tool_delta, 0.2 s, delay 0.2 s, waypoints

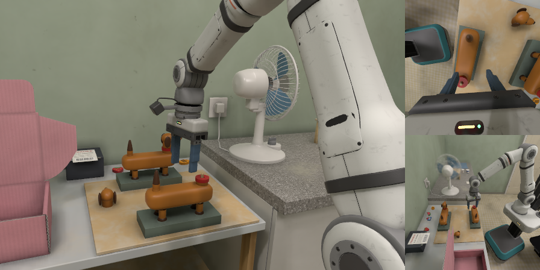R -33 284 755, -4 100 -3, -65 0 76, 64. Camera 445, 1 26 96, 100 -5 0

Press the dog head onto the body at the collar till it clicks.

R556571532497481439502
